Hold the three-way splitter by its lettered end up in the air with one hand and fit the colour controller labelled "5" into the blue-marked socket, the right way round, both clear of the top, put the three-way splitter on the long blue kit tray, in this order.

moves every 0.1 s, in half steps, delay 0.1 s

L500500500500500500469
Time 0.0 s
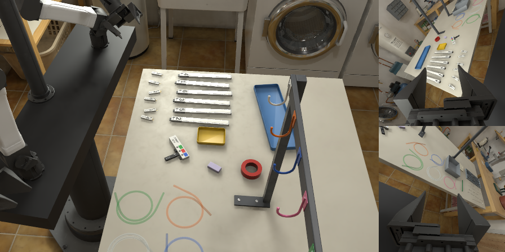C550 R407700358583547469498447415075 L452698514555543428418545463075

R506502507497488505500 L505508485508506498500
R515504519494472512500 L518516461517514492500
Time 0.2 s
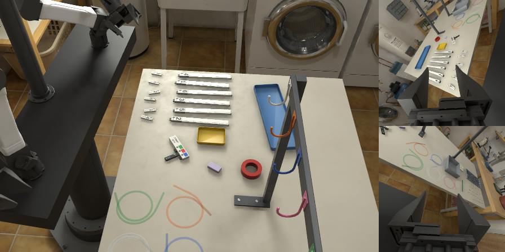C550 R407700358583547469499447415075 L452698514555543429418544464054

R529506536487446524500 L534520426527528482500
R543510552481424533500 L550522396535540473500
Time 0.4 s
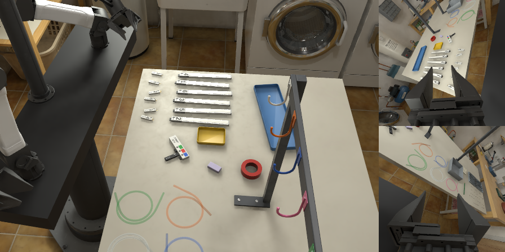C550 R409700361584550478510445417075 L453701510552547429417550473044

R551512562472410537500 L559528373542550468500
R554512565468404538500 L559542363547554464500
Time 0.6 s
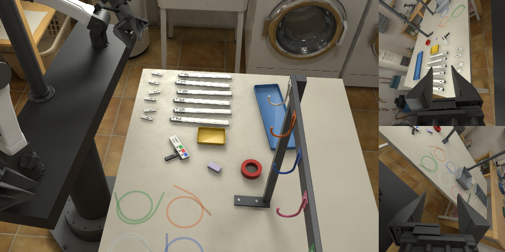C550 R413701366581558496537443427075 L459702500547551428421560491044

R554512565461402536500 L558546361550560458500
R554512564458402530500 L557546364552566451500
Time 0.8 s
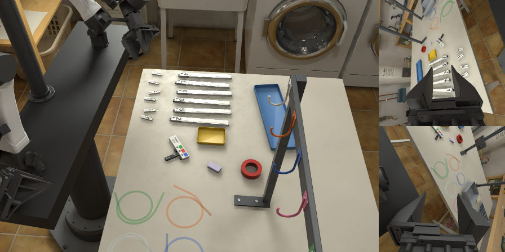C550 R418703372572568514564442450075 L465706487540557429429569515044

R552512564454404525500 L557552372552568451500
R552512564451406520500 L553554383552568449500
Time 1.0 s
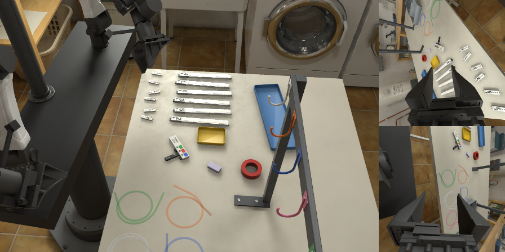C550 R423704378559577525581444481075 L470709475535563430448575541044

R554510564447406512500 L547554393549572444500
R557510561446406506500 L541554402548574440500
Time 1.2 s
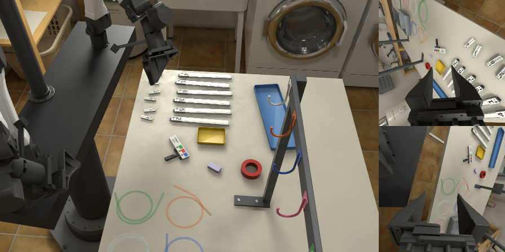C550 R428706384546584528584449517075 L476714464531568434473573562044

R560510562447406500500 L535556414545576438500
R562508564445408494500 L533554422542576435500
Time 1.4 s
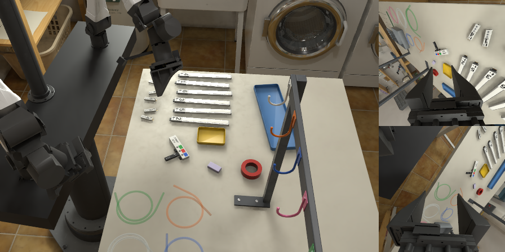C550 R433707389536590526575456550075 L480718455530572437503565576044

R562508566445410486500 L526552436538576434500
R567508567448410479500 L523548448536576432500
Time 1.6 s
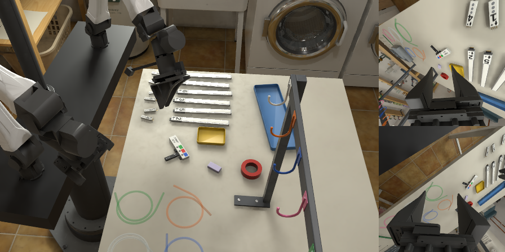C550 R437708393532592522559463571075 L482722450529573438527555579044

R570510570451410472500 L515544460530572436500
R572508572455410465500 L512538471525564441500
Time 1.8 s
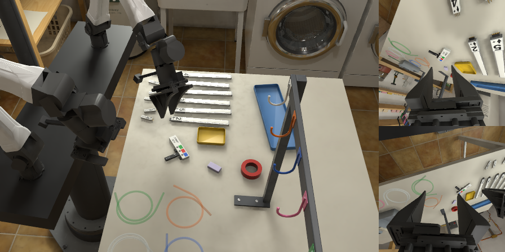C550 R445709401533593514526477594075 L485727444531574440563532571044

R564506563463422463500 L508530482517550451500
R549504550475440471500 L506522488512536462500
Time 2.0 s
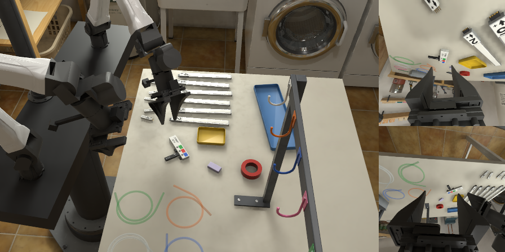C550 R452709407541590512496489599075 L486730442532573439580514559044

R526506531486462483500 L503516495507522478500
R511506514
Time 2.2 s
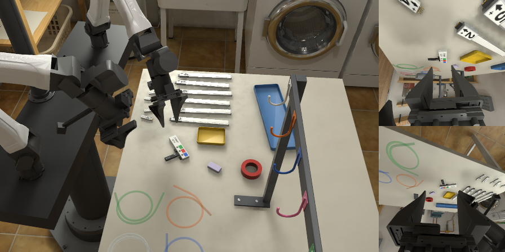C550 R456710412547587513478497597075 L486732441534571438586503550044

L498508500
hold
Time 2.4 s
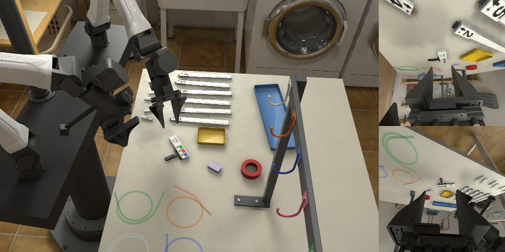C550 R457710413548587514473499596075 L487732440534570438588500548044

hold
L501514496502500500500
L507522488503498497500
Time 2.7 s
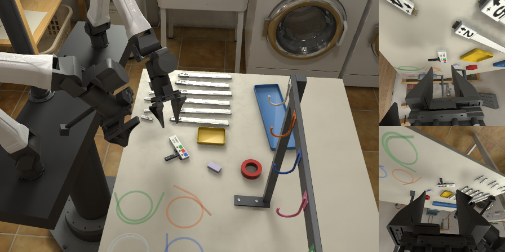C550 R457710413548587514473499596075 L487732440534570438588500548044

L510530481503496497500
L513534478503496497500
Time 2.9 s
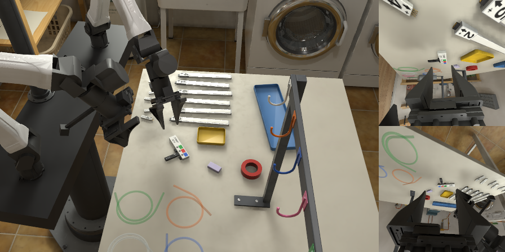C550 R457710413548587514473499596075 L487734440535571438587500549044

L512538481501496498500
L509542484
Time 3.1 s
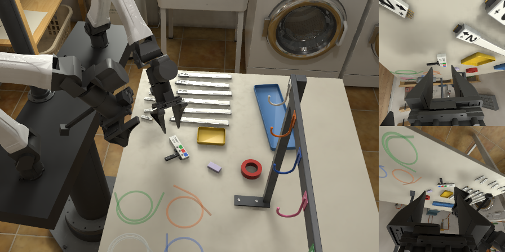C550 R457710413548587514473499596075 L488736438536571440587499549044

L504538489500498498500
L503528493
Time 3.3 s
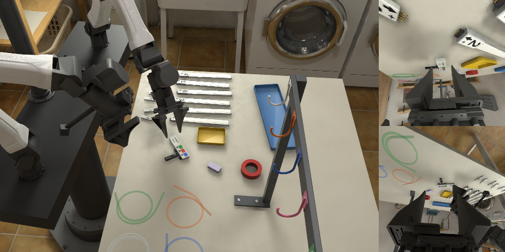C550 R457710413548587514473499596075 L489741437537572441586497550044

L501518496
L500510498
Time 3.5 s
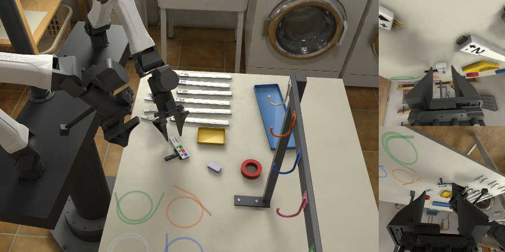C550 R457710413548587514473499596075 L489743436537571441586497551044

hold
hold
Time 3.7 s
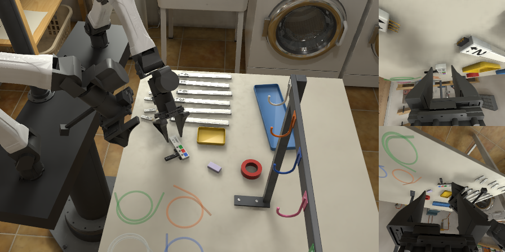C550 R457710413548587514473499596075 L490744436538571440586497551044

L496508501502500501497
L498508500502500500496
L498508499
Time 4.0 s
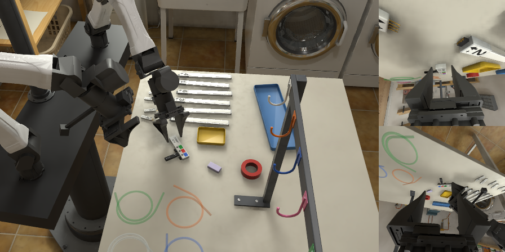C550 R457710413548587514473499596075 L489744436537571440586497551044

L498506499500500500497
hold
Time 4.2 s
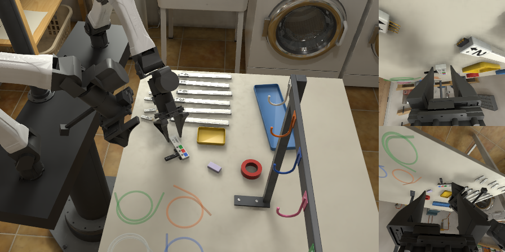C550 R457710413548587514473499596075 L489744436538571441586497551040

L498506500500500502497
hold
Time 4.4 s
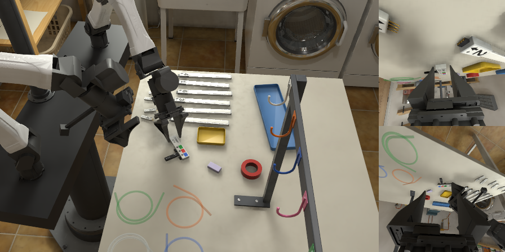C550 R457710413548587514473499596075 L490744436538571440586497551037

L494506499502500501497
hold
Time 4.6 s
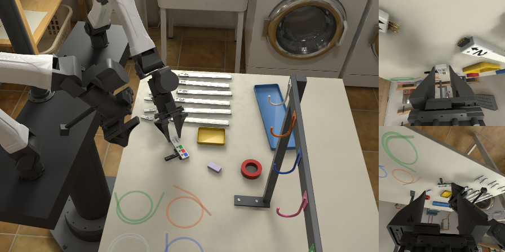C550 R457710413548587514473499596075 L490744436538571440586497551034

L498506500500500500497
hold
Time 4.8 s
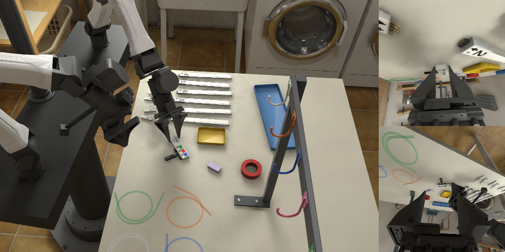C550 R457710413548587514473499596075 L489744436538571441586497551031

L498506500500500502497
hold
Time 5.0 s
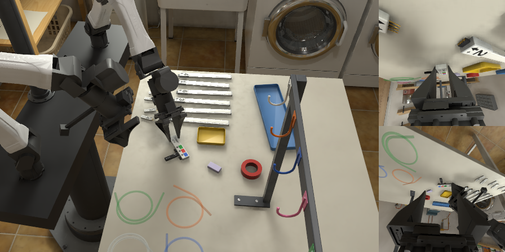C550 R457710413548587514473499596075 L489744436538571440586497551028

L494506499502500501497
hold
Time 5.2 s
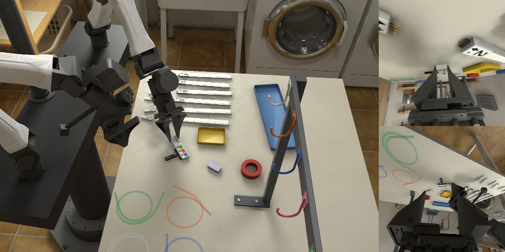C550 R457710413548587514473499596075 L490744436538571440586497551025

hold
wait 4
R500502498498500500497 L499488502500500502497
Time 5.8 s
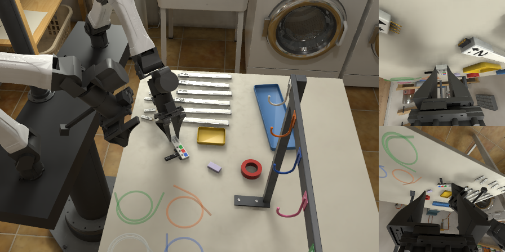C550 R457710413548587514473499596075 L489744436538571440586497551024

L500466508
R500502500498500500497 L505426532504504499500
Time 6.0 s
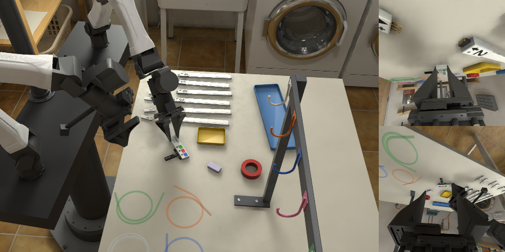C550 R457710413548587514474499596072 L489743436537571441586497551024

R499502504498500500497 L516390560505508497500
R502504526498502500497 L527374590505508497500
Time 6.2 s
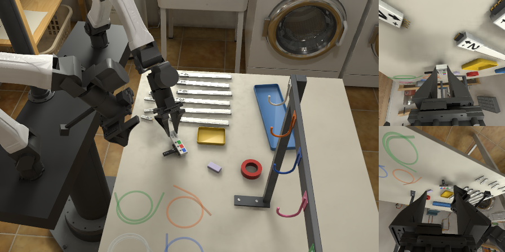C550 R457710413548587514474500596069 L489738440536573442587496549024

R504508554500506500497 L530386612505508497500
R508510595500510500497 L529414627506508499500
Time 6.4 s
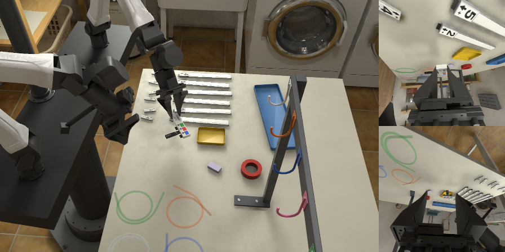C550 R457710416548587513474500597066 L492725449536573442588494547024

R512508624500516498497 L526432640508508500500
R514508640500518498497 L527444644508508500500
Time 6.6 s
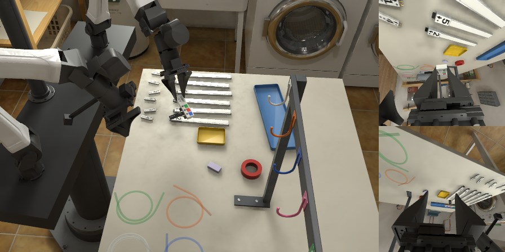C550 R457712425548587511478500597063 L495718461535574443589493545024

R513512645500520498497 L530446645506508499500
R513516647500520500497 L531448645504508499500
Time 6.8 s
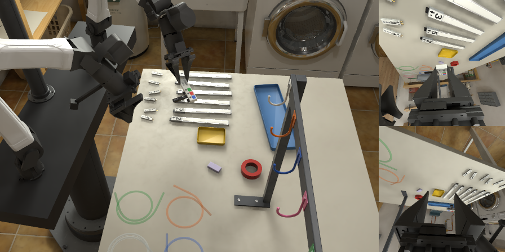C550 R458712438549587508484500599060 L498713474533576445590492543024

R513518647500520500497 L530452639502506500500
R511522645500522500497 L524462613502504500500
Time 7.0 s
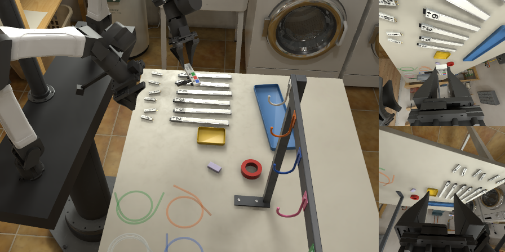C550 R460714452550587505490500600057 L501709488532577445591491541024

R508524640498524500497 L518470578
R508528632498524500497 L512480542500502498500
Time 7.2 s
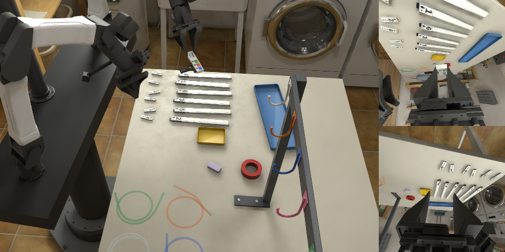C550 R461715465550586502498499600054 L503706498531578446591491540024

R507532619499522502497 L506486517
R506534603499522502497
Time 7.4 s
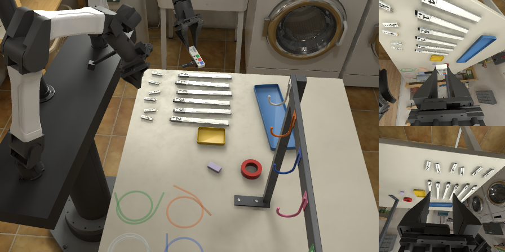C550 R462717477551586498506499600051 L504706502531578446591491540024

R503532592498524500497
R502532580498524500497
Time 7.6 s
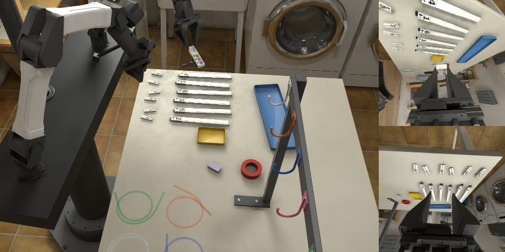C550 R463720487550587494513499599048 L504706502531578446591491539024

R502532569498524500497
R503532557498522500497
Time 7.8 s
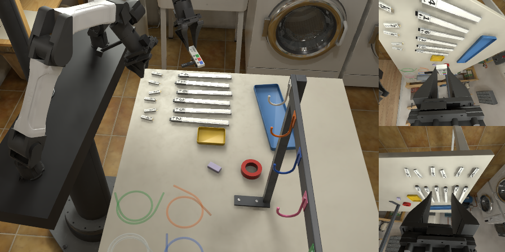C550 R463722493549587491519499598046 L504706502531578446591491539024

R502530543498518500497
R499530533498514500497
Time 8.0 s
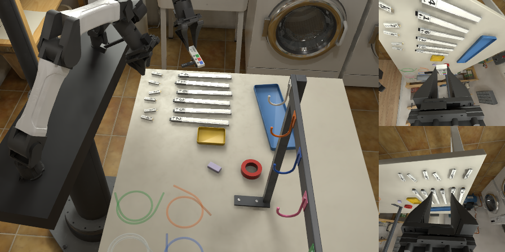C550 R463725500548587487528499596042 L504706502531578446591491540024

R500532527498510500497
R500532518498506500497
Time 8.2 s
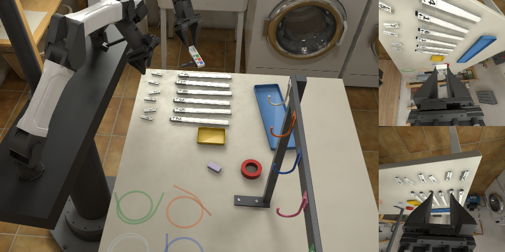C550 R463727502548587485531499595040 L504706502531578446591491540024

R501530512498502500497
R499520506500500500497
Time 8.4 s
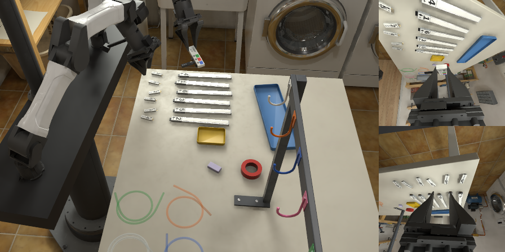C550 R463730504547587484533500594036 L504706502531578446591491540024

R499510502500500500497
R499508502500500500497
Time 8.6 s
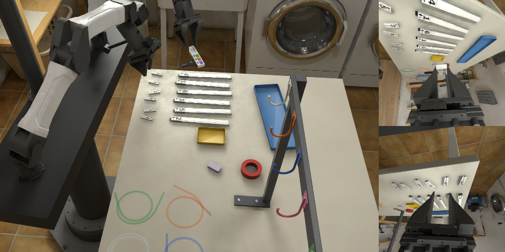C550 R464732504547587484533500594033 L504706502531578446591491540024

R498504500
hold
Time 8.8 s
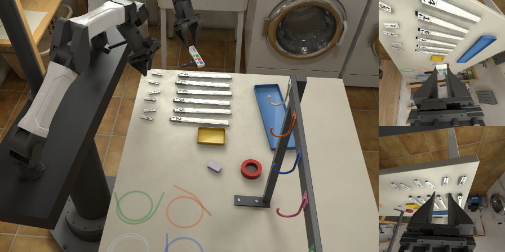C550 R464732504547587484534500594031 L504706502531578446591491540024

hold
R503514503
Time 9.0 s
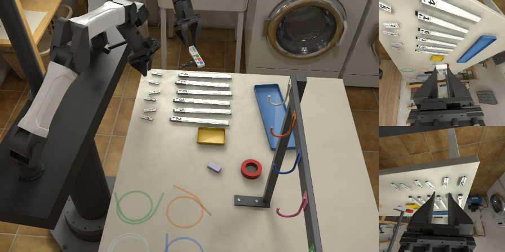C550 R464732504547587484534500594031 L504706502531578446591491540024

R511526502499498502500
R513536503
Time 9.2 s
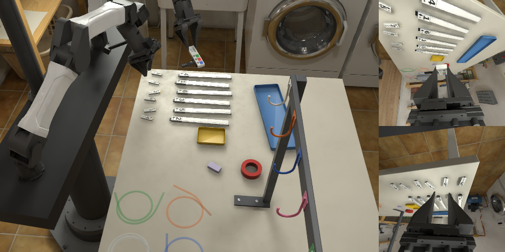C550 R464733504547587484534500594031 L504706502531578446591491540024

R517542502
R517546504500500502500
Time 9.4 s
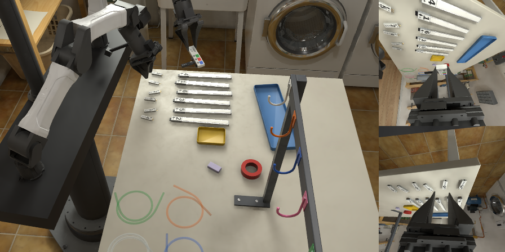C550 R465736505546587483533501595031 L504706502531578446591491540024

R515546505
R509538504
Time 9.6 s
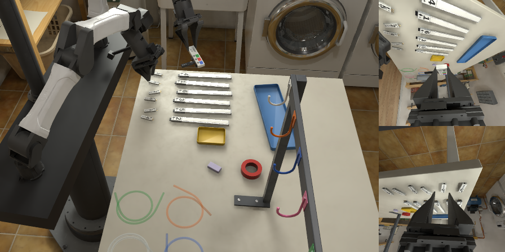C550 R467740505546587484533500595031 L504706502531578446591491540024

R505528503
R505516503
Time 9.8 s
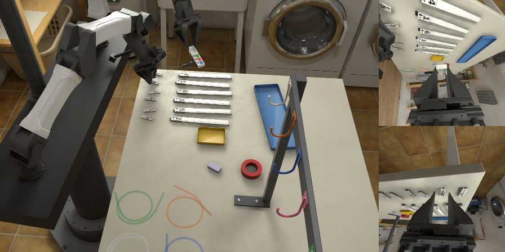C550 R467743506546587483533501595031 L504706502531578446591491540024

hold
hold
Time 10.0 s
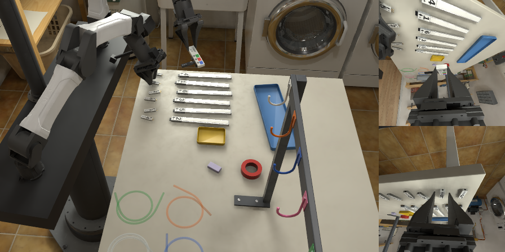C550 R468744506546587484533501595031 L504706502531578446591491540024

hold
R501506498500500502497
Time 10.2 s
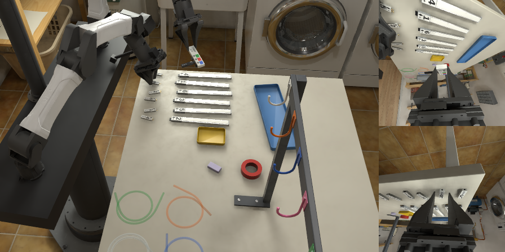C550 R468744506546587484533500595031 L504706502531578446591491540024

R503506497
R503506495498500500497
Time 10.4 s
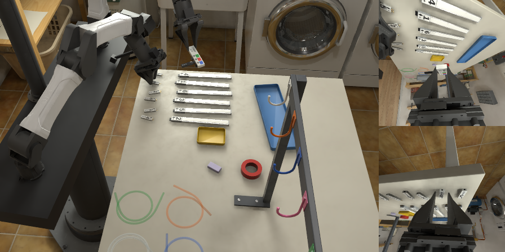C550 R468744506546587484533500595028 L504706502531578446591491540024

hold
R503504497500500500497
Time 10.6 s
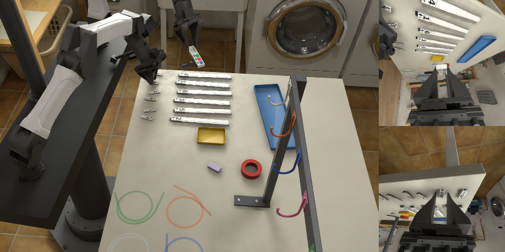C550 R468744506546587484533501595025 L504706502531578446591491540024

R503504497
R500504498500500500497
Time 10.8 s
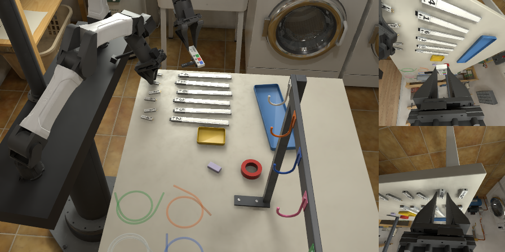C550 R468744506546587484533500595022 L504706502531578446591491540024

hold
R503506495499500502497
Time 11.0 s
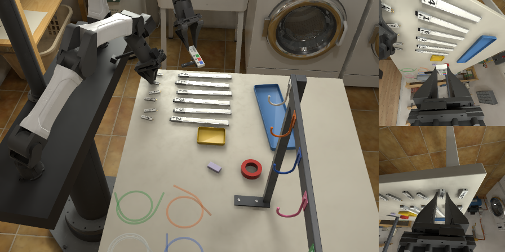C550 R468744506546587484532500595019 L504706502531578446591491540024

hold
R502504500500500500497
